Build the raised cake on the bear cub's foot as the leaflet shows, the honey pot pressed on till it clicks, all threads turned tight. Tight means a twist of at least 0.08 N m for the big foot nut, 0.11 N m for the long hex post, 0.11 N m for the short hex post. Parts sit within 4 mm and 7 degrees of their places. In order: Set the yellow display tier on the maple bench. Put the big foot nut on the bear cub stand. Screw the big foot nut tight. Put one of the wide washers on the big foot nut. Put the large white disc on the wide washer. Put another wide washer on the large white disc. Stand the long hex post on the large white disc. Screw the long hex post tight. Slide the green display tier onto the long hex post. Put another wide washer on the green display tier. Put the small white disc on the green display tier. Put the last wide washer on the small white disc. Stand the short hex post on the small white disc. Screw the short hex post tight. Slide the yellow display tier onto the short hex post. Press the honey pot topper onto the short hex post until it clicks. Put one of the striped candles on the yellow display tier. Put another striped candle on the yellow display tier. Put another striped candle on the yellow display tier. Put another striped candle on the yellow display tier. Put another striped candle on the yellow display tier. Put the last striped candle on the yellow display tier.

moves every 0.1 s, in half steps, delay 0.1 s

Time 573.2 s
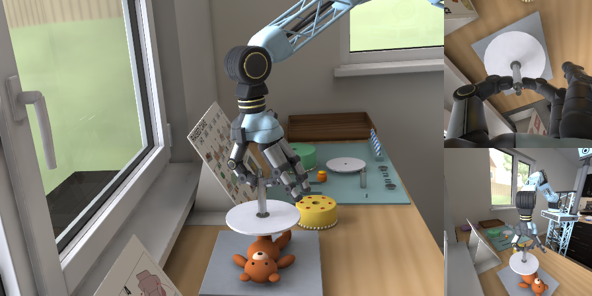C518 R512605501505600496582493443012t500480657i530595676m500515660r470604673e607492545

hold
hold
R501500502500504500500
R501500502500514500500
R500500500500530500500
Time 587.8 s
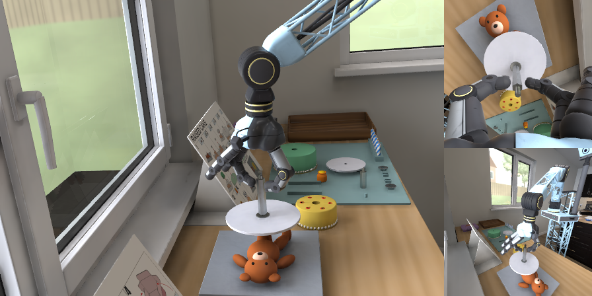C518 R511606502496600503412495547026t500474658i530624657m500523660r470624657e616483510

R498496501500406500500
R499500498500406500500
R502500499500406500500
R502500499500406500500
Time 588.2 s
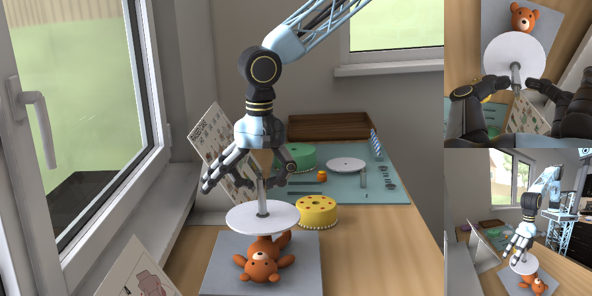C518 R511606502495600500402495481026t500474658i530624657m500523660r470625657e615481519

R502498499500406500500
R500500500500406500500e490508540
R500500500500406500500
R502500499499406498500
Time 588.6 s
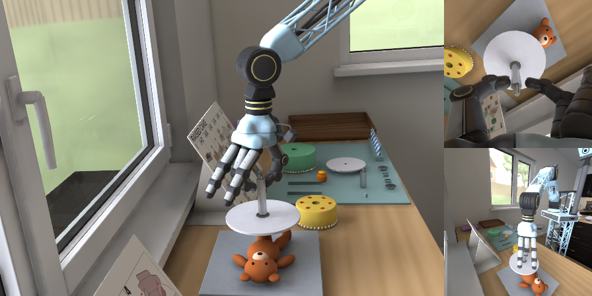C518 R511606501496600497436495423026t500474658i530624657m500523660r470625657e613482528

R502500499500406500500
R502500499500406500500
R502500499500404500500
R501500502500404500500
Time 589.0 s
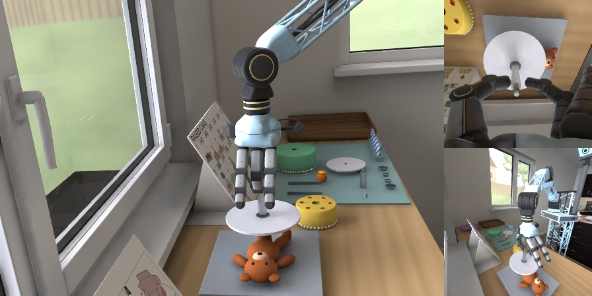C518 R511606501500600495500495400026t500474658i530624657m500523660r470625657e610485536

R501500504500406500500
R503498501500406500500
R503500501500406500500
R503502501500416500500
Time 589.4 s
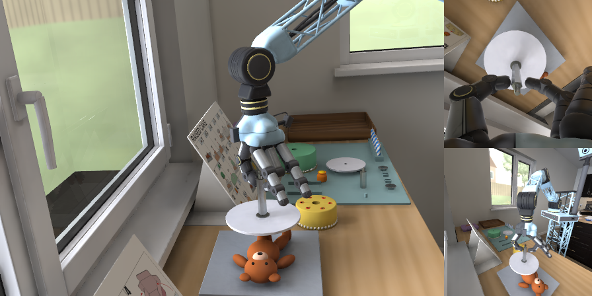C518 R512606501503600496564495423026t500474658i530624657m500523660r470625657e608489543

R500500500500436500500
R502498499500458500500
hold
R500500500500496500500
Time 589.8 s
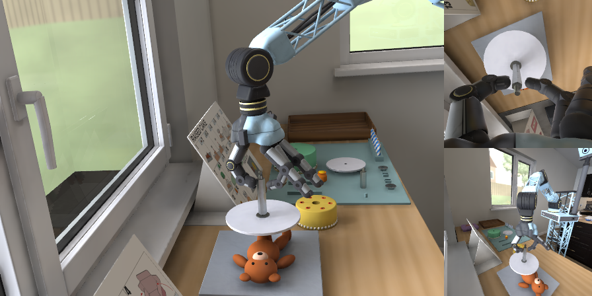C518 R512606501504600497586495449026t500474658i530624657m500523660r470625657e607491545

R500500500
hold
Rt500503500m500497500
R501498502500504500500t500505500m500495500
R501498502500506500500
